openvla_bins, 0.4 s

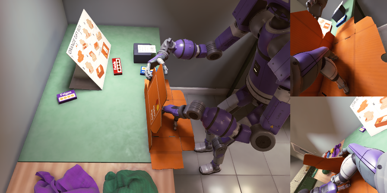R 66 -113 1125, 21 81 -55, -98 20 -8, 63, tips 15 7 124, 21 83 126, 4 87 125, -13 90 121. L 117 127 1152, -28 72 64, 63 64 -44, 96, tips 16 11 123, 20 -104 125, 4 -107 125, -13 -107 122. Base. Camera 1773, 6 -64 -77

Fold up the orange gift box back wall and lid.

167 135 142 131 96 133 170 128 128 128 128 129 128 128 128 128 128 126 128 128 128 128 128 128 128 255 126 130 127 129 127 128 128 128 128 128 128 128 128 128 128
